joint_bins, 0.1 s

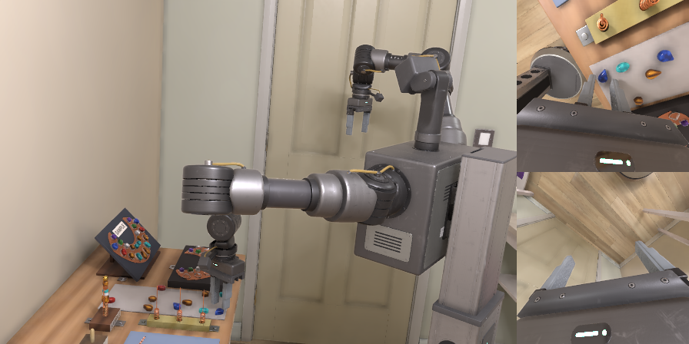R joints -24 147 28 86 -83 50 116, 479 -445 384, 0 0 -100, 0 100 0, 110. L joints 104 64 -119 130 -74 -5 62, 371 398 33, -1 0 -100, 100 -3 -1, 27. Torso joints 690. Base. Camera -428 1326 670, 59 -77 -23, -78 -62 7

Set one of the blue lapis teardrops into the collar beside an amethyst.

128 128 128 128 128 128 128 255 126 128 128 127 130 126 127 63 128 128 128 128
